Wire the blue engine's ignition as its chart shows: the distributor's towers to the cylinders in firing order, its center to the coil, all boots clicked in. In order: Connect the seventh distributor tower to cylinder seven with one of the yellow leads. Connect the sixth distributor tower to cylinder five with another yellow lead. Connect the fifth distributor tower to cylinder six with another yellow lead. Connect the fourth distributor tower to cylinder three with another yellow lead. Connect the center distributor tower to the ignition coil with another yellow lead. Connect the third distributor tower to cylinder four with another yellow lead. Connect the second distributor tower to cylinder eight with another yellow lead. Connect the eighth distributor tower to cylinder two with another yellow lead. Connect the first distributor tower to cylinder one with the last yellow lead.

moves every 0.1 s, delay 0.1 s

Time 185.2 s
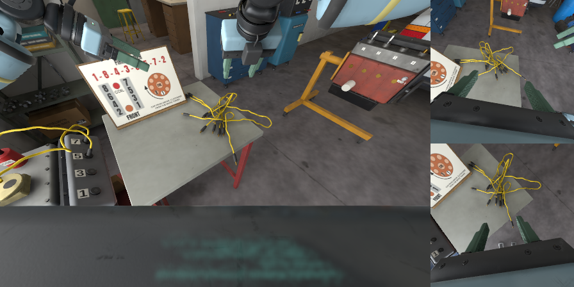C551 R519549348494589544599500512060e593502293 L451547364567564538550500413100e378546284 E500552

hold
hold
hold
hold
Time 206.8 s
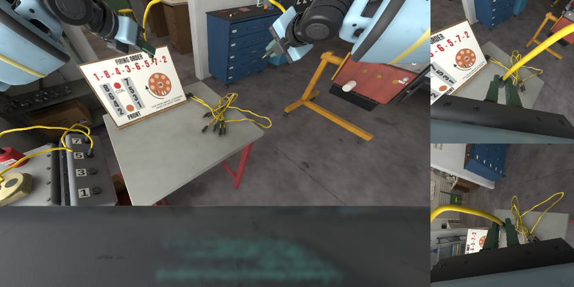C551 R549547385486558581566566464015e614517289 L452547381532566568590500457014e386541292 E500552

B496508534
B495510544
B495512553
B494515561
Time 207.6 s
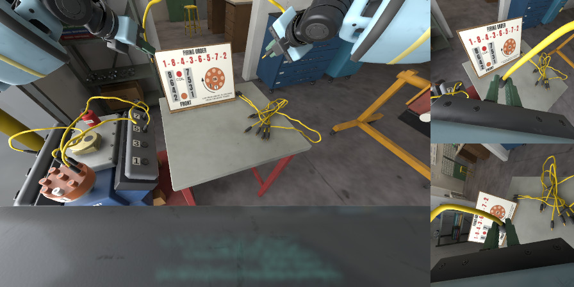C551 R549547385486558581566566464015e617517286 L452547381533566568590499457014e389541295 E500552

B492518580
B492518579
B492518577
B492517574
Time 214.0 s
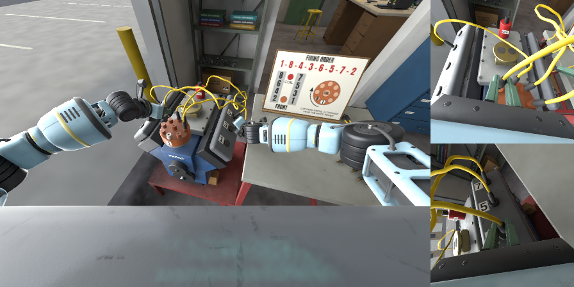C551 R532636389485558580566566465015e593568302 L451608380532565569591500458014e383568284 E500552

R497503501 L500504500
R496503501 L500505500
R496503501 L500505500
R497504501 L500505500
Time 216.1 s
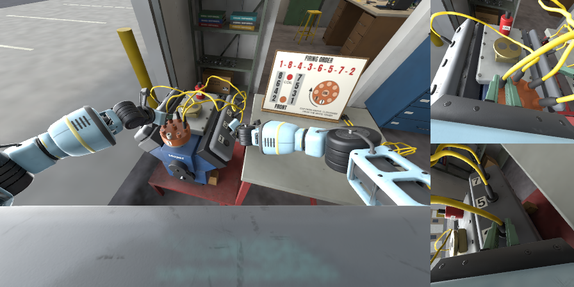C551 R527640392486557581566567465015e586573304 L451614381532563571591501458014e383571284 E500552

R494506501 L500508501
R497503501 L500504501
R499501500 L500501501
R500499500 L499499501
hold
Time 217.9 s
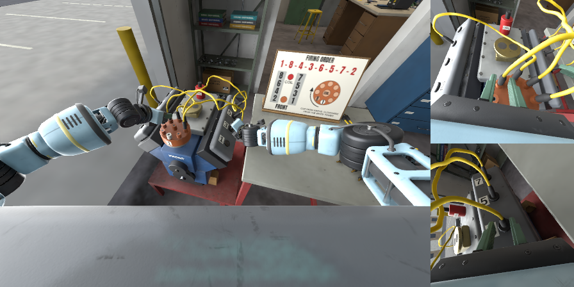C551 R530634384485558580566566465032e595568301 L450610377532564569591500458026e381569281 E500552

R521469481502492488500e527468494 L494478486
R522466484503490485500e527465492 L495476488500500500500
R519461489503489485500e522463493 L496471491501500500500
R513458493502490486500e516462494 L497470492501500499500
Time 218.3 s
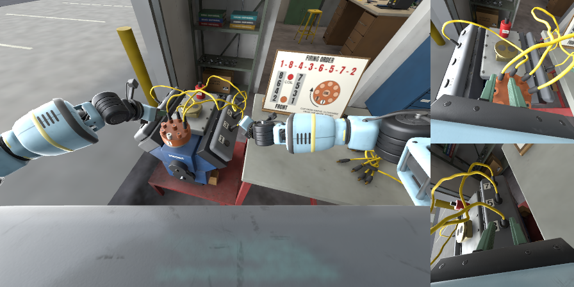C551 R538621376485557581579556475032e607556299 L447601372532564570591500458026e376564278 E500552

R507454497502491488500e510461495 L497468494501500499500
R502451499502492489500e505460496 L497466496501500499500
R499452500501492489500e502461496 L499467497501500499500
R499451501501492489500e500461494 L500466498502500499500
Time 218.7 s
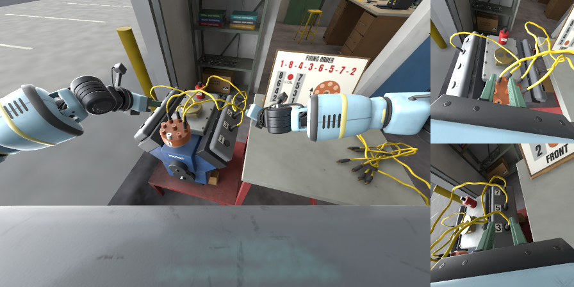C551 R542601374484557581591541489032e613539296 L446587369532563571591500458026e373559276 E500552

R500450501502493489500e500462492 L501466499502500499500
R501451501502493489500e499463491 L503468498502500499540
R500455501500494490500e496464491 L510472496501501500540
R501457501498497491528e493465491 L516473494501501500540
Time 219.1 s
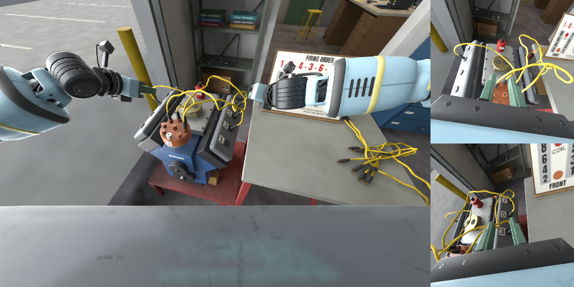C551 R542580374485558580597525500032e613523293 L446572368533560573591500458034e373554276 E500552

R503464501492504493500 L525476492500502500540
R505475500485511496500 L531482489499502500537
R506481499481516499500 L535483487499502500500
R507485497478519501500 L536484486498502501500e518489520
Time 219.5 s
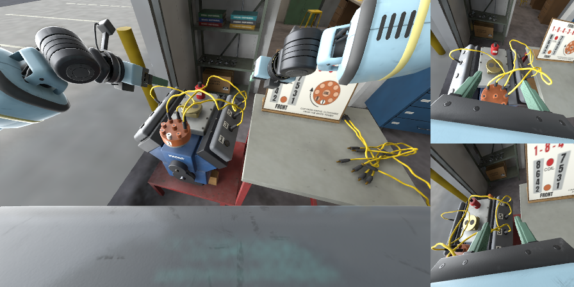C551 R543565374494567574599515494059e607509290 L456562364535560572590500456092e376551282 E500552

R506487496477520503500 L538484486498502501500e520487521
R505485496478520505500 L538483487499502501500
R504487496478521508500 L537485486498503501500
R503485496479521509500 L536484486
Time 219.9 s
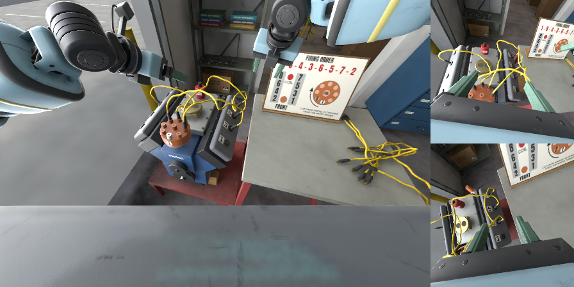C551 R546558373509587548592511462060e597504294 L472555358536562569588500453100e385546291 E500552

R502486496480519510500 L533485488499502500500
R501487497483518510500 L528488490499502501500
R501490498488514508500 L520491492
R500493499492509506500 L512495495499501500500
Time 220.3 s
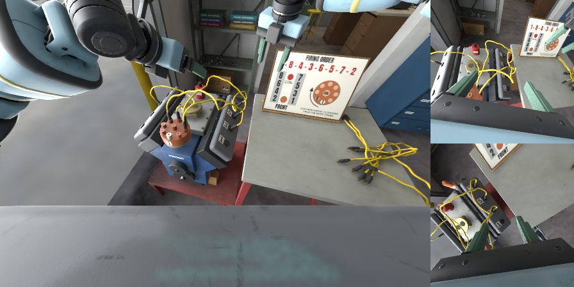C551 R547552371505598518575508434060e588506298 L486548353538564567587500451100e395542298 E500552

R501497499496505503500 L506498498
R500499500
L500500500
hold
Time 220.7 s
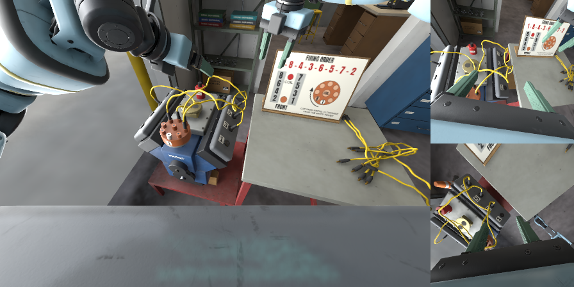C551 R547550371500599510568507427060e585508299 L489547352538564566587500450100e398540300 E500552

B500500499
B502498494
B504494483
B507489470
B510484458
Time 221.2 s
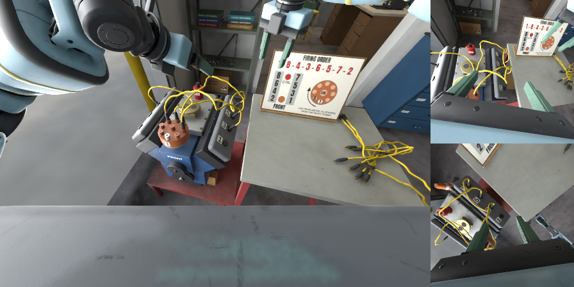C551 R547549371501599511568507427060e586507300 L489547352539564566587500450100e399540300 E500552

B513480447
B515476438
B516474432
B517472427
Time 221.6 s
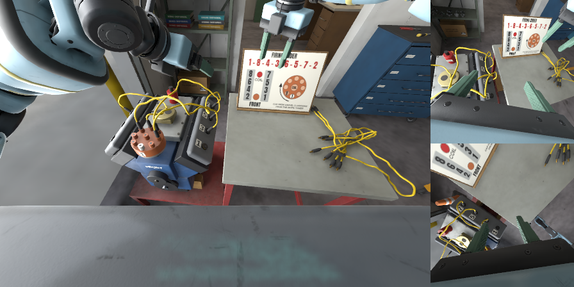C551 R547550371501599511568507427060e585507299 L489547352539564566586500450100e398540300 E500552

B517471424
B517471423
B517472425
B516473428
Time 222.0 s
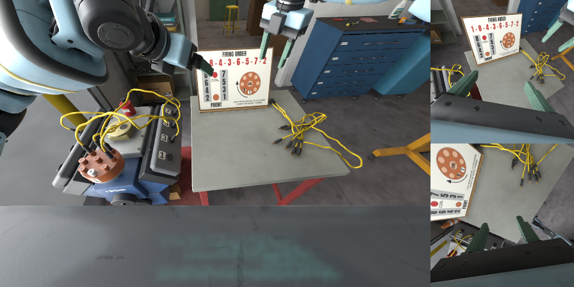C551 R547550371501599510568507427060e585507299 L489547352538564566587500450100e398540300 E500552

B515475433
B514478441
B512481451
B509485461
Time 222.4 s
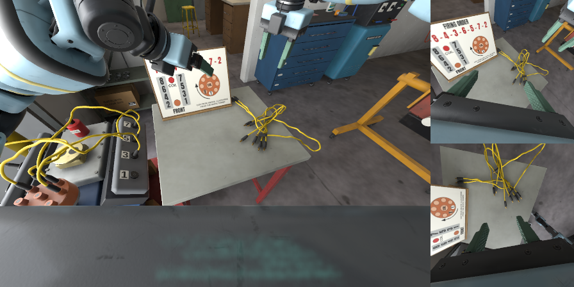C551 R547550371500599510568507427060e585508299 L489547352538564566587500450100e398540300 E500552

B506490473
B503495486
hold
hold
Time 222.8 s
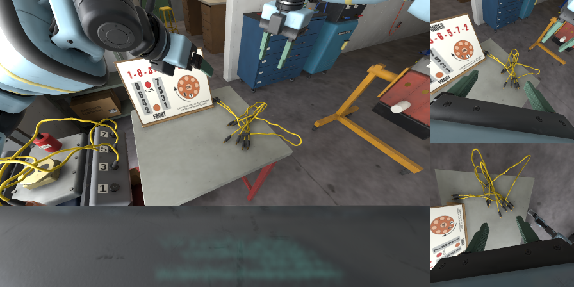C551 R547550371500599510568507427060e585508299 L489547352538564566587500450100e398540300 E500552

hold
hold
hold
hold
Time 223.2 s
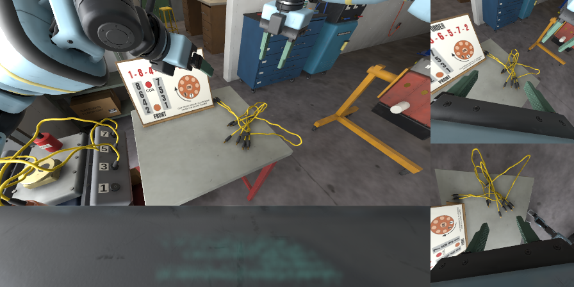C551 R547550371501599510568507427060e585508299 L489547352538564566587500450100e398540300 E500552

hold
hold
R500510500498503502500
R500522499496506504500
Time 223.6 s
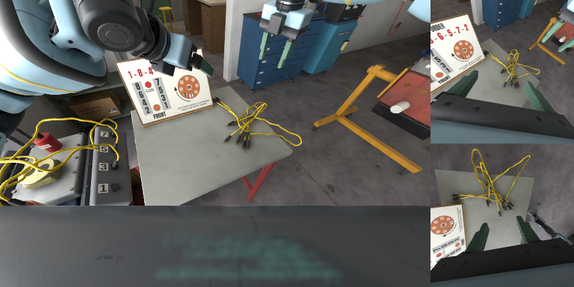C551 R547550371501599510568507427060e585508299 L489547352538564566587500450100e398540300 E500552

R501539499492510508500
R500551499490513511500
R500560499489515513500e514534507
R499561499490516514500e515535506
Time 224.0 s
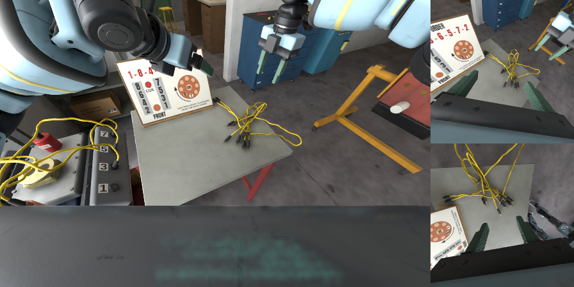C551 R547565371490600501557506418060e589517303 L489547352538564566587500450100e398540300 E500552

R500561499491517515500e516538504
R499562500492517516500e516542502
R499560501493516517500e515542500
R499563501493516517500e514546498
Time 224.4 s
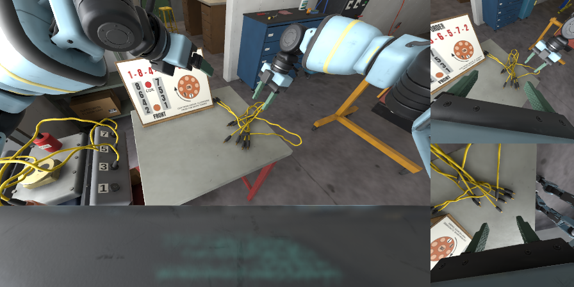C551 R546591371467594492534504406060e595533305 L489547352538564566587500450100e398540300 E500552

R499560502495516517500e513545496
R499554502497515516500e510542493
R500541501498512512500
R500527501499508508500
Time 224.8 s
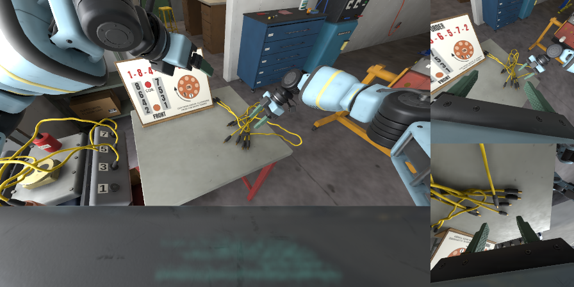C551 R545617371443582495510501401060e600552303 L489547351538564566587500450100e398540300 E500552

R500514501
R500505500500501501500
hold
hold
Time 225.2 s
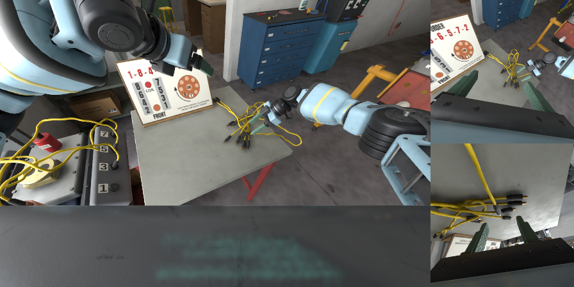C551 R546624372437578498503500400060e600558302 L489547352538564566587500450100e398540300 E500552

R496507501500499501464
R491516503
R487524503500500501500
R487526504500500501500
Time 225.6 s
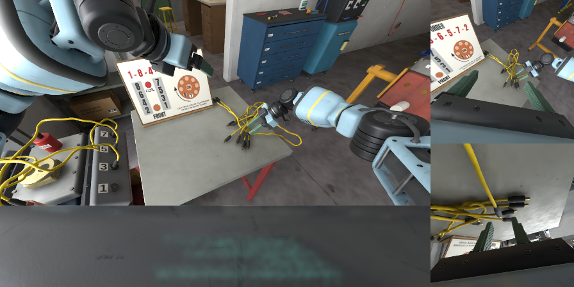C551 R543629373436577498504500400032e597561303 L489547352538564566587500450100e398540300 E500552

R491524502
R495518501
R498512501
R498509500
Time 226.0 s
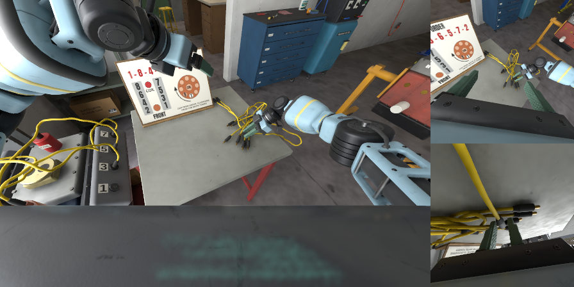C551 R540638373436576497504500400024e589568304 L489547352538564566587500450100e398540300 E500552

R499505500
hold
hold
R500500500500500500492
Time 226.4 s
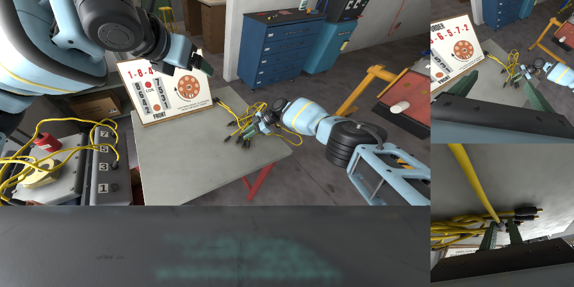C551 R539639374436576498504500400024e587570304 L489547352538564566587500450100e398540300 E500552

hold
R500500500500500500484
hold
hold
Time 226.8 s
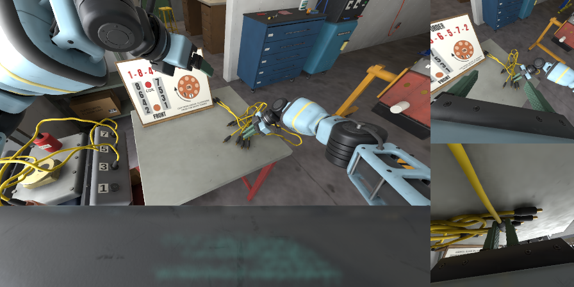C551 R539639374436576498504500400014e587570304 L489547352538564566587500450100e398540300 E500552

hold
R500494500 L500500500500500500510
R500486500
R500474500500498499500e512480502
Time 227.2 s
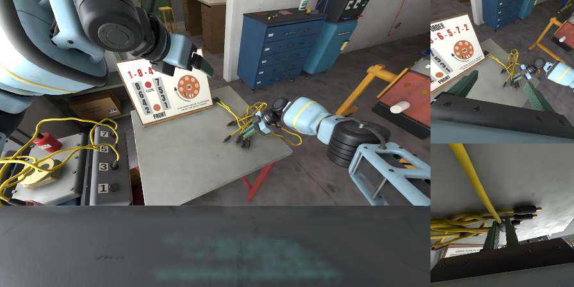C551 R539638373436577498504500400014e588569303 L489547352538564566587500450106e398540300 E500552

R500465499500495497500
R499461498501489492500
R499462496502483487500
R498463496503478484500
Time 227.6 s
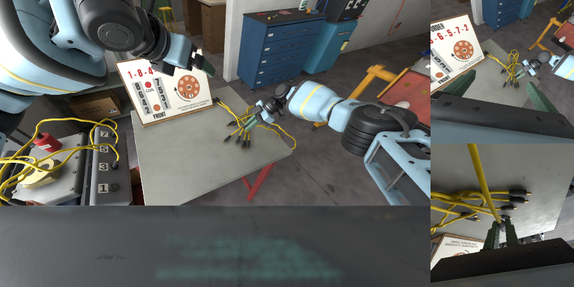C551 R539623373443582492515501401014e591559305 L489547352538564566587500450110e398540300 E500552

R498463496505476482500
R498463497507475482500e480463506
R499462497509474482500
R499462498511474483500
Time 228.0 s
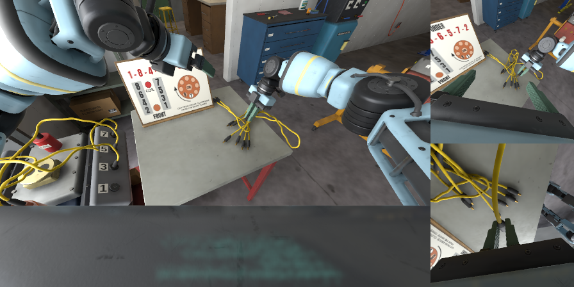C551 R539607371470594485549501413014e584545308 L489547352538564566587500450110e398540300 E500552

R498462499512475484500
R498462500513475486500
R497462501514475487500
R497462502516475489500e504465491
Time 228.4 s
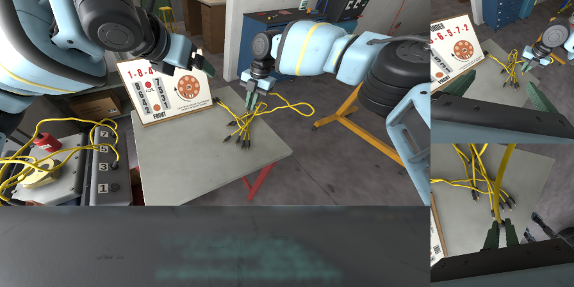C551 R538591370497600497578501437014e581530308 L489547352538564566587500450110e398540300 E500552

R496461503517475490500e507465489
R495460503518476492500e512468487
R493461502518476494500e515473486
R493459502519475496500e519475484 L500501500
